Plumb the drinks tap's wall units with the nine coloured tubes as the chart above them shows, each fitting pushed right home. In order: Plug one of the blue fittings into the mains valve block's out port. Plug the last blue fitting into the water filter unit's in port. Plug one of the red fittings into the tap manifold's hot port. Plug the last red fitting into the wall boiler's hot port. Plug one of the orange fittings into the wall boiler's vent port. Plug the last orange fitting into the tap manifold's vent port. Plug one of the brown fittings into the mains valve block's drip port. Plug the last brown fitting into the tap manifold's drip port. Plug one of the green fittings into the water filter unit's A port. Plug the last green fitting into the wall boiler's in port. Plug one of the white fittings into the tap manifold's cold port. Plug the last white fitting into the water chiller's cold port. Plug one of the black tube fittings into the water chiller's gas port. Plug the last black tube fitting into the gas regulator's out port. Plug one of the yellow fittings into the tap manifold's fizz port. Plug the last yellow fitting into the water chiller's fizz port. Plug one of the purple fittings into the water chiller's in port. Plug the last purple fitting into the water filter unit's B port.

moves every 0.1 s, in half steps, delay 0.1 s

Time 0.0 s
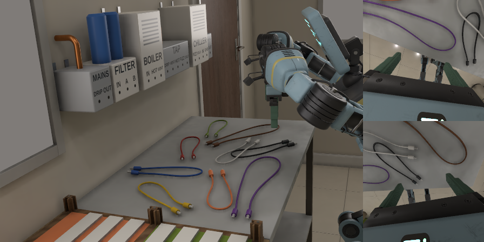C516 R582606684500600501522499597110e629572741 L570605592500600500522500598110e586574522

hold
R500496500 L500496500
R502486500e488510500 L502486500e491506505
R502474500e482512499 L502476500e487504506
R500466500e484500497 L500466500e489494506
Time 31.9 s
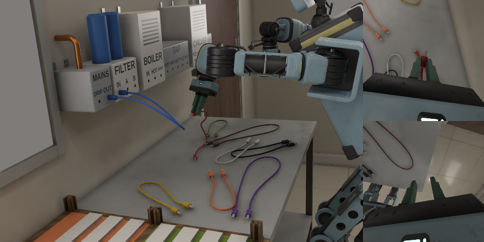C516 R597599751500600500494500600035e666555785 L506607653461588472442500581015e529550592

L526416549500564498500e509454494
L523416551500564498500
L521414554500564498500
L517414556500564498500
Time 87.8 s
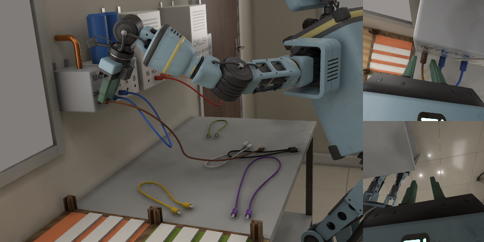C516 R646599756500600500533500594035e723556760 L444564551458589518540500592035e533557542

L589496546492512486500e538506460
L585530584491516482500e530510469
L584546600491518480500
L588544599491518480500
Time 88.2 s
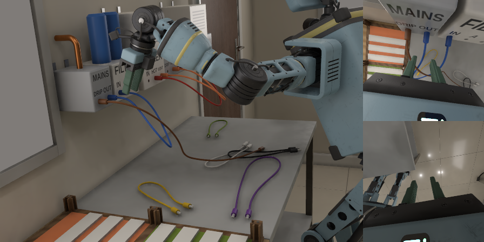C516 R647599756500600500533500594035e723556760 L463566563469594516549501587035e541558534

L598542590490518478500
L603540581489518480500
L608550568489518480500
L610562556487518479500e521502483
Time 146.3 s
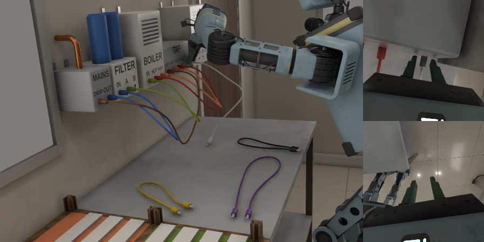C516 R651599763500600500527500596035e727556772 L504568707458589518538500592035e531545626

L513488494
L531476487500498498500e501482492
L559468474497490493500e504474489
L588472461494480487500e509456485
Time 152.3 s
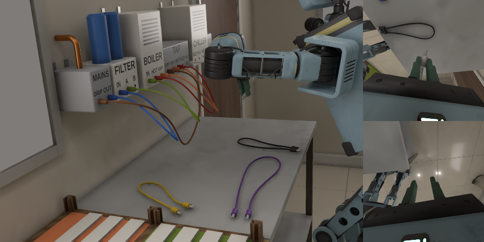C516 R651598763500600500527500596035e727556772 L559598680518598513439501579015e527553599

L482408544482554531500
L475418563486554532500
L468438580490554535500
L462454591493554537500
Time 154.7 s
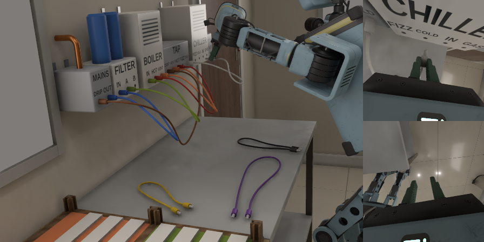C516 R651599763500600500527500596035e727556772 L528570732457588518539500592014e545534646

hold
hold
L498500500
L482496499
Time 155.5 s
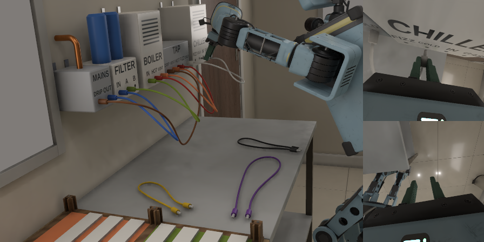C516 R651599763500600500527500596035e727556772 L521569732457589518539500592015e545534647

L487500506
L491500503
L496500501
hold
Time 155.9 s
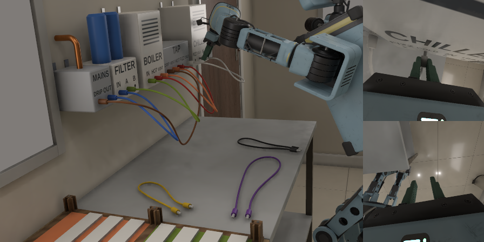C516 R651598763500600500527500596035e727556772 L520569733457589518540500592015e545535647

hold
L489500504
L483500507
L478500508
L478500508
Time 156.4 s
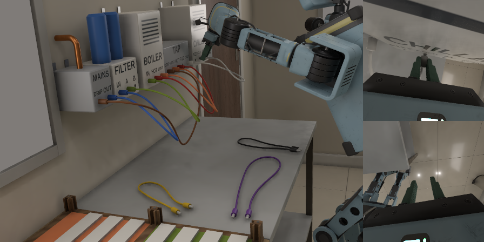C516 R651598763500600500527500596035e727556772 L518569733458589518539500592015e546535649

L476500510
L474502510
L481500507
hold
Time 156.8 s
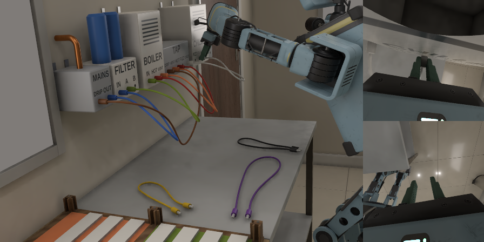C516 R652598763500600500527500596035e727556772 L517569734458589517539500592014e547536650

hold
L491500503
L502500498
L504500499
hold
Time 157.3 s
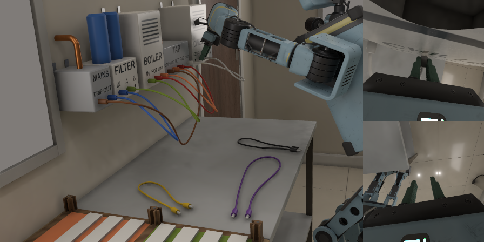C516 R651599764500600500527500596035e727556772 L517569734457589518539500592014e546535649

hold
L500498498500500500521
L500498500
hold
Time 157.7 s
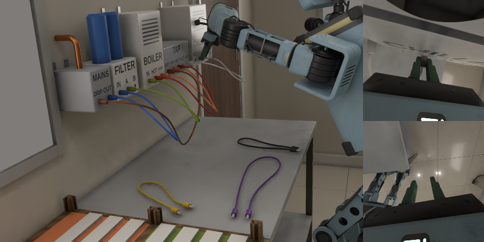C516 R651599763500600500527500596035e727556772 L517569734457588519539500592027e545535648

hold
hold
hold
hold
L513490494
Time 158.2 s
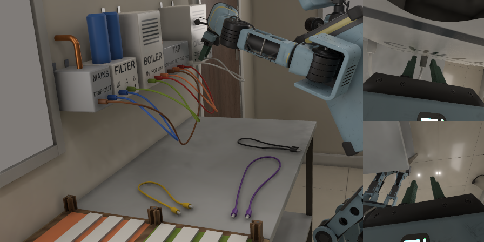C516 R651599763500600500527500596035e727556772 L517569734457588519539500592035e546535649

L529476487e500478486
L548460468e495466471
L562456446e486464451
L553474418
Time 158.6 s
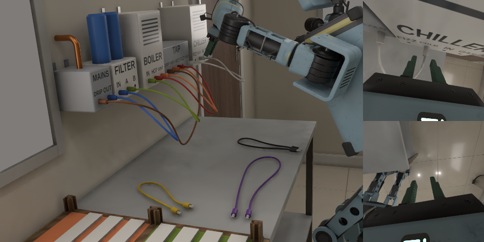C516 R651598764500600500527500596035e727556772 L527562727457588519539500592035e544529642

L537502395
L527516381
L526518377e464504392
L528518377497504495500e471508387
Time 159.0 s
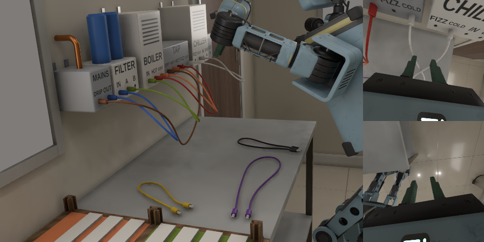C516 R651599763500600500527500596035e727556772 L534563706456588519540500592035e537529626

L530520377494510489500e477516386
L530522377493518484500
L530518377491522484500
L528520375487524481500
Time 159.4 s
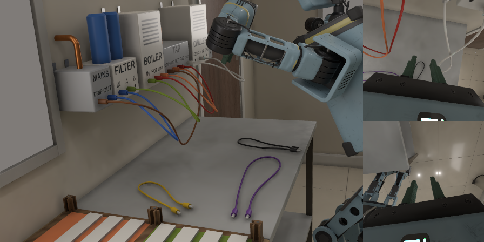C516 R651599763500600500527500596035e727556772 L541568675467592520550500586035e531534595

L524520374487526481500
L512524374487526483500
L500530376485524483500e531544384
L485532390486522485500
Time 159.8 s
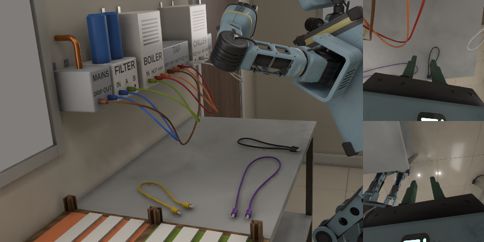C516 R651599763500600500527500596035e727556772 L544572651480597517564500576035e533542576

L476530408488520488500
L477524435492512490500
L480516462495506495500
L489506484
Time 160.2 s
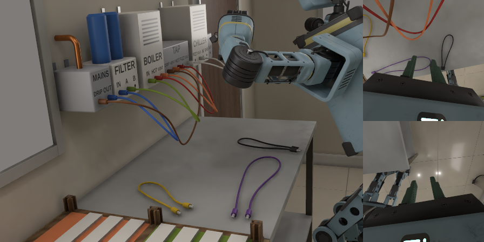C516 R651599763500600500527500596035e727556772 L539578633490599512574499568035e541552556

L497502495
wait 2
B500500501
B506497510
B516492526
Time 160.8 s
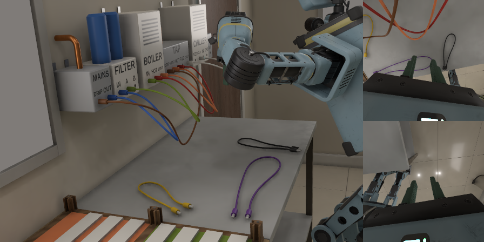C516 R651598763500600500527500596035e725556774 L539578632490599511573500568035e542552555

B525487541
B528485547
B524487540
B514493524
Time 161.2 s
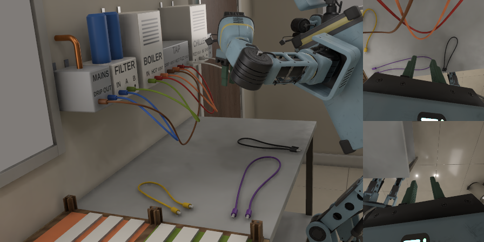C516 R634599771500600500517500599035e708556788 L536578629489599510566500575035e547552552

hold
hold
hold
hold
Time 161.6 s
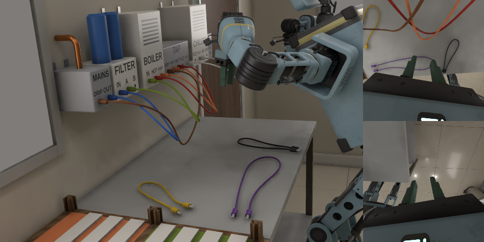C516 R627598773500600500512500599035e701556793 L536578627488599510563500578035e549552551

hold
hold
hold
R492502486500508502500
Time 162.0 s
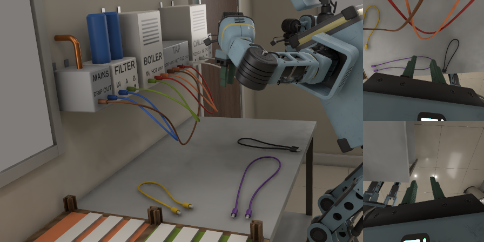C516 R627599773500600500513500599035e701556793 L535578627488599510563500578035e549552551

R481506472500520502500
R470510454501538504500
R460514438503554507500
R458516430505564507500
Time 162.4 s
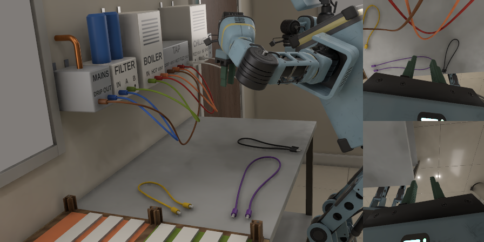C516 R622600766497600501534500594035e692555795 L536578627488599509563500578035e549552551

R458516430505568507500e418486506
R460516430505568509500e411480498
R462516430507570507500
R464516429507570505500
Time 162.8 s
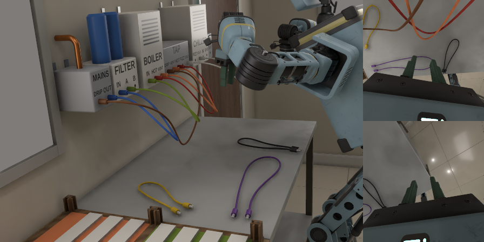C516 R613604750493599508575500566035e672551796 L536578627488599509563500578035e549552551

R464518427507570505500
R468518427508570503500
R472518426509568504500e380486452
R475520424510568502500e385482441
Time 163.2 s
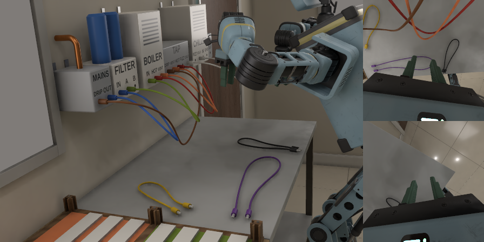C516 R606607736496599516597499525035e652549791 L535578627488599509563500578035e549552551

R479520423510570500500
R485522422508570499500
R492524421509570497500
R498522420509570497500
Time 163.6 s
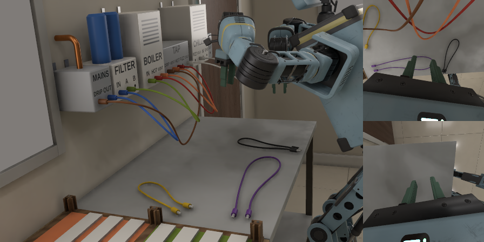C516 R601612717509597524594500467035e623548773 L535579627489599509563500578035e549551551

R502524419507568495500
R504526418507568495500
R504528418507568493500e452516439
R504528418505568493500
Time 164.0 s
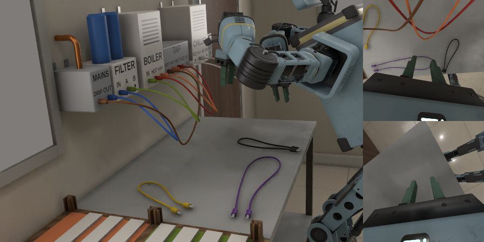C516 R601618699524595521565500424035e610552758 L536578627488599509563500578035e549552551

R503528415503570492500
R503528415501570492500
R503530415502568490500
R501532415500568490500
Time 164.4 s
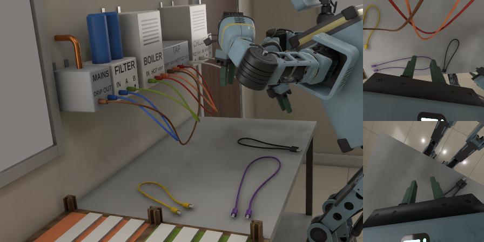C516 R602624683537593509524500403035e604557750 L536578627488599510563500578035e549552551

R499532414499568492500
R499534416497568491500
R499536416497568491500
R497538422497560493500
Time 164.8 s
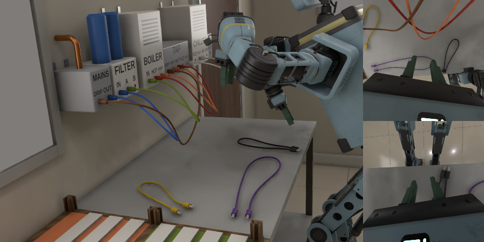C516 R602631664543589488473500404035e601565743 L536578627488599510563500578035e549552551

R495538434495550495500
R496534455496532497500
R498526475498516498500
R498514489
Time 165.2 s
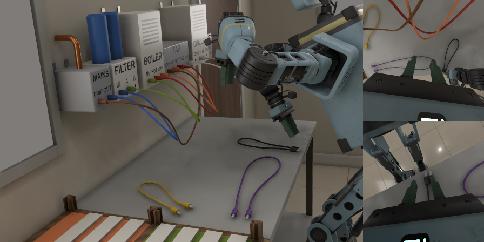C516 R601639649540587471440500420035e600572738 L536578627488599510563500578035e549552551

R501504496500502502500
R500500500
R500500502500500500500
hold
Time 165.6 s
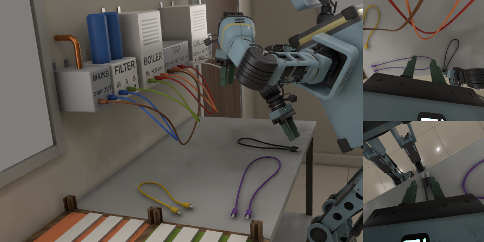C516 R601641648538587469437500422035e600573737 L536578627488599510563500578035e549552551

R500500502500500500478
R495504507500502502500
R488510512502504502500
R483514517502506502500
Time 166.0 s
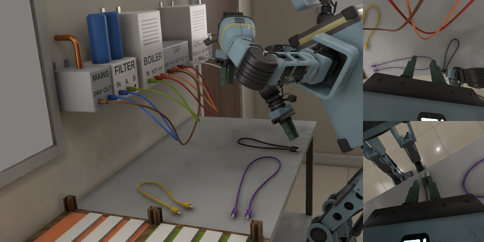C516 R600641649538587469436500423013e600573738 L536578627488599510563500578035e549552551

R480518521502508502500
R480522519502506502500
R485524514502504502500
R493528507
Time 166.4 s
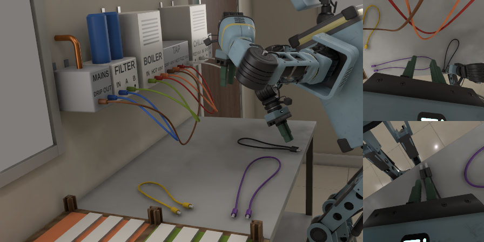C516 R597645653535588468433500426013e601574740 L536578627488599510563500578035e549552551

R497530504
R500522500
R500512500
R500506500
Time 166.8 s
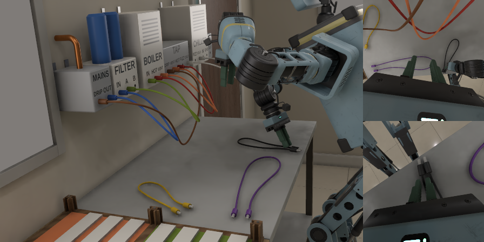C516 R596651654534588468433500426013e602577740 L536578627488599510563500578035e549552551

R500502500500500500538
hold
hold
hold
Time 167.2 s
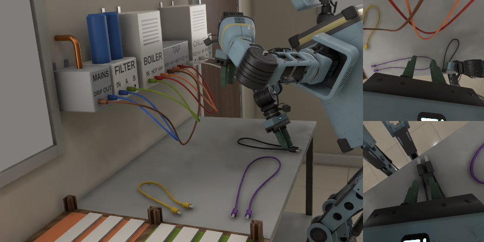C516 R596651654534588468433500426042e602578740 L536578627488599510563500578035e549552551

hold
hold
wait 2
R502500500500502500472
R504500499502502500500
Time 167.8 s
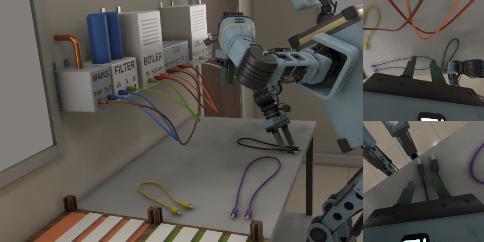C516 R596651653534588468432500426050e602578740 L536578627488599510563500578035e549552551

R509502494
R515500486
R519500483
R522500481
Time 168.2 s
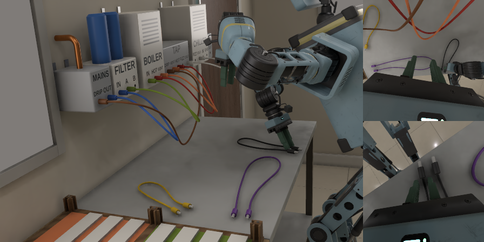C516 R598651652534589469432500427023e601578739 L536578627488599510563500578035e549552551

R517500483
R512500488
R507500493
hold
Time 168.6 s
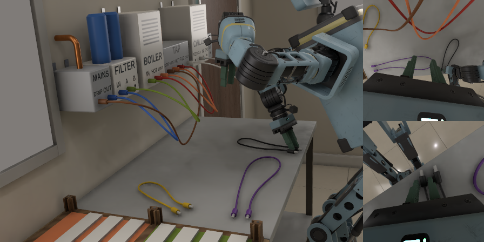C516 R602651648534589469432500427023e600578737 L536578627488599510563500578035e549552551

hold
R500500502500500500477
hold
hold
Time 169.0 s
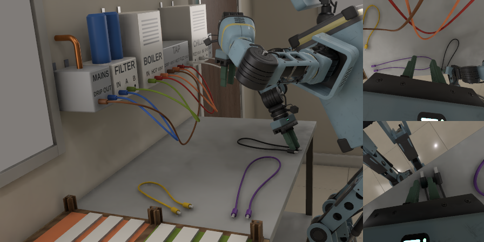C516 R602651648534589469432500427015e601578737 L536578627488599510563500578035e549552551

hold
hold
hold
R498484502500498500500
R497462508500492500500
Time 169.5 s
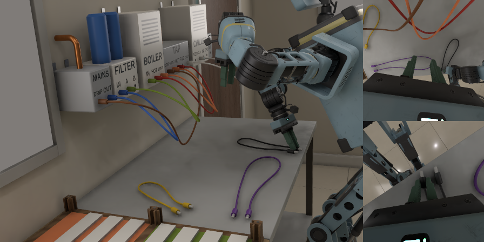C516 R602650649534589469432500426015e600577737 L536578627488599510563500578035e549552551

R498436524500476500500
R499420542500460500500
R497420554498446500500
R497430560498438498500
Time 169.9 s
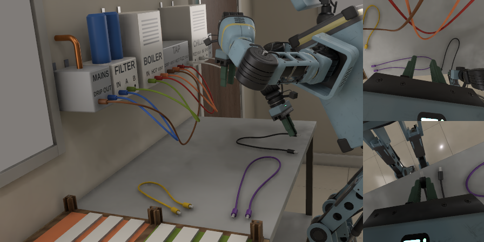C516 R601634657541589479455499411015e601568741 L536578627488599510563500578035e549552551

R496436566500434498500
R496438570502434500500
R495440572500434500500
R495440572500434498500
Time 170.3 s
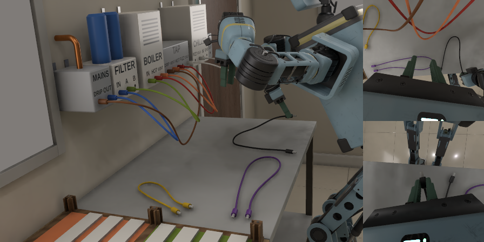C516 R600621672546589501503499400015e601560743 L536578627488599510563500578035e549552551

R493440572502434498500
R491440572502434500500e512438514
R491442572500434500500e518410511
R490442569500434500500e528394511
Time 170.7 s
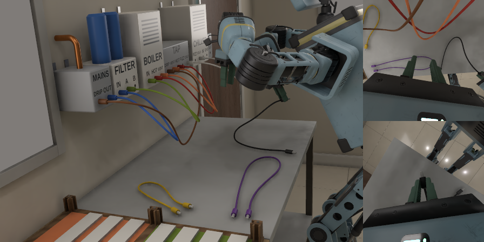C516 R598608688540589523551500414015e604546746 L535578627489599510563500578035e549552551

R484442570500436500500e537392509
R478444569500436500500e541406509
R472446568500434500500e544422514
R463448569500434500500e541448523
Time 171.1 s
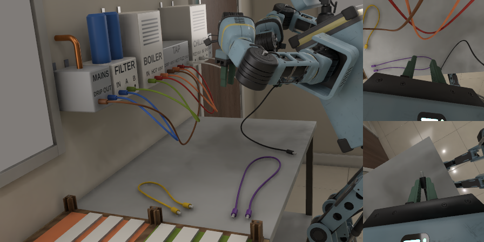C516 R593595704524589540586500449015e613526749 L536578627488599510563500578035e549552551

R456452565500434500500e536472535
R450456564500434500500
R444460563500434502500
R441462561500434502500
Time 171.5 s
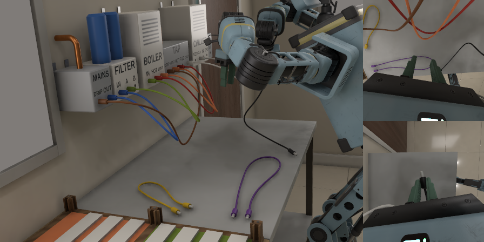C516 R584586716505589546600500490015e619522755 L535578627488599510563500578035e549552551

R439464558502434500500
R435466556502436500500e535502541
R432468551500436502500e536504539
R432468551500434502500
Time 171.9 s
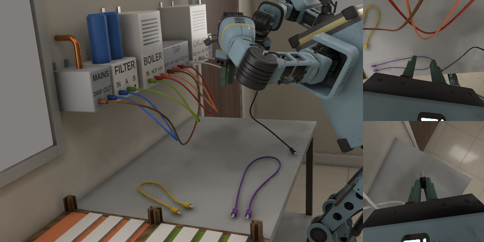C516 R570578729482589543592500538015e627523765 L536578627488599510563500578035e549552551

R432470551500434500500
R432470551500434500500
R430470551500436502500
R426474552500440502500
